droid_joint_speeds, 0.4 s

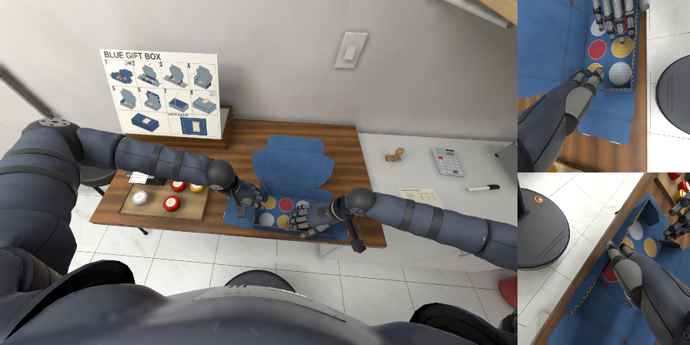R joints 45 55 -86 116 57 -53 -30, 349 -178 881, 9 -29 -95, -2 95 -30, 29, tips 53 104 74, 27 144 97, 4 153 102, -18 145 97, -40 122 85. L joints 73 39 -110 118 52 -58 37, 360 105 928, -22 31 -93, -55 74 38, 29, tips 55 -104 75, 27 -143 97, 5 -153 103, -18 -145 98, -40 -124 84. Torso joints 847. Base. Head 7 57. Camera 118 9 1545, 54 6 -84, 11 -99 0

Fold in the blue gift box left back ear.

[0.00, 0.00, 0.00, 0.00, 0.01, 0.00, -0.01, 0.85, -0.002, 0.003, 0.000, 0.000, 0.000, 0.000, 0.000, 0.000, 0.000, 0.000, 0.000, 0.000, 0.000, 0.000, 0.000, 0.48, 0.38, -0.24, 0.00, 0.82, 0.08, -1.84, 0.69, 0.000, 0.000, 0.000, 0.000, 0.000, 0.003, 0.000, -0.001, -0.001, 0.000, 0.000, 0.000, 0.000, 0.000, 0.000, -0.001, 0.000, 0.000, 0.000, 0.00, 0.00]
